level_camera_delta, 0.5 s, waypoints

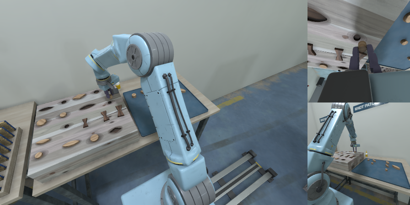R -236 476 530, -1 100 0, 55 0 84, 18. Base. Camera 629, 0 71 71, 100 0 0

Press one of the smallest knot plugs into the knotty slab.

R491500494500500500482 B500500500
